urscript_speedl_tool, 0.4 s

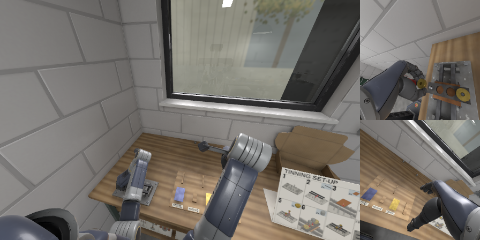R 174 404 307, 0 100 0, 31 0 95, 96, tips 15 -12 123, 21 106 124, 4 106 125, -13 107 122, -28 104 102. L -304 683 406, -1 100 -1, 92 1 38, 22, tips 15 -27 124, 24 -64 125, 6 -64 126, -10 -42 56, -22 -42 52. Base. Camera 803, 0 51 86, 100 0 0

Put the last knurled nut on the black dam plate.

speedl(in_tool([0.000, 0.001, 0.000, 0.00, 0.00, 0.00]), a=5) # right
rq_move(0) # right
set_thumb([0.000, 0.000, 0.000]) # right
set_index([0.000, 0.000, 0.000]) # right
set_middle([0.000, 0.000, 0.000]) # right
set_ring([0.000, 0.000, 0.000]) # right
set_little([0.000, 0.000, 0.000]) # right
speedl(in_tool([0.002, 0.003, 0.011, 0.00, 0.00, 0.00]), a=5) # left
rq_move(235) # left
set_thumb([0.000, 0.000, 0.000]) # left
set_index([0.000, 0.000, 0.000]) # left
set_middle([0.000, 0.000, 0.000]) # left
set_ring([0.000, 0.000, 0.000]) # left
set_little([0.000, 0.000, 0.000]) # left
set_base([0.000, 0.000, 0.000])
